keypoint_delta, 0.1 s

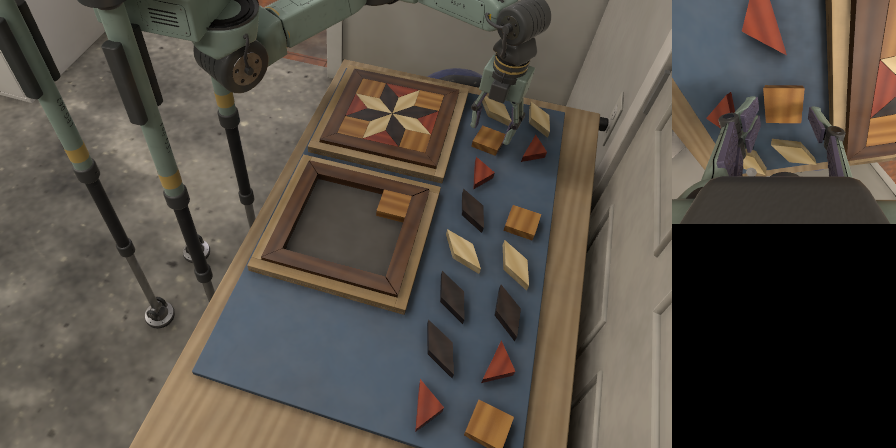R 324 815 883, 0 100 0, -86 0 51, 64. Base. Camera 878, 0 79 61, 100 0 0

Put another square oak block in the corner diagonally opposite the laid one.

R500506499500500500500500500 B500500500
